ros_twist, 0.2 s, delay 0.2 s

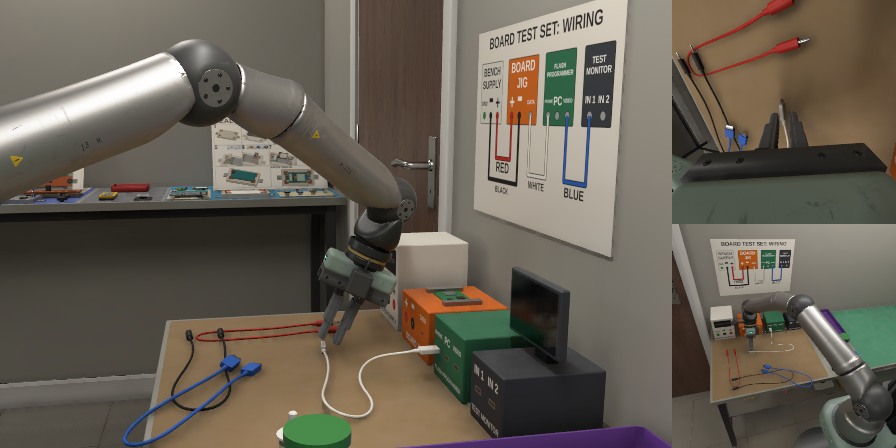R 342 -520 31, 5 40 -91, -10 -91 -41, 14. Camera -654 -332 365, 97 -19 -16, -19 -98 0

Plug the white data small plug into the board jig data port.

twist: {linear: {x: 0.001, y: 0.005, z: -0.026}, angular: {x: 0.02, y: -0.01, z: 0.00}}
gripper: {position: 0.014}
